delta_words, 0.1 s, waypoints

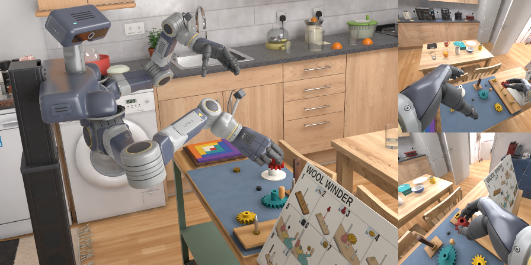R 177 564 1268, 54 75 39, 59 0 -81, 16, tips 15 30 124, 24 61 125, 6 61 125, -10 43 56, -22 42 51. L 44 373 1565, 16 77 -61, -97 0 -26, 96, tips 15 12 123, 21 -106 124, 4 -106 125, -13 -107 122, -28 -104 102. Base. Camera 782, -3 35 94, 100 7 0

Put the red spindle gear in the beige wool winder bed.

R right 38 up 4 near 62 cw 3 close 14t503521493i498488496m500491496r500500501l500500500 L right 0 B499500500
